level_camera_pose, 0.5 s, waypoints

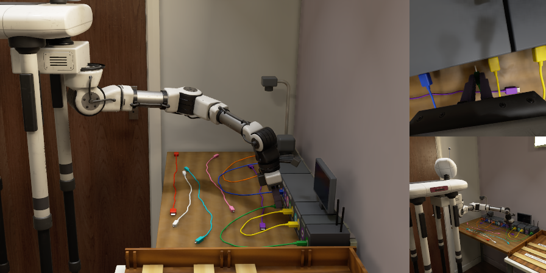R 244 676 1537, 25 97 1, 2 0 -100, 11. Base. Camera 728, 0 28 96, 100 -1 0
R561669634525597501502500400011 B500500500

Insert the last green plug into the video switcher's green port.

R564669634525597501502500400000
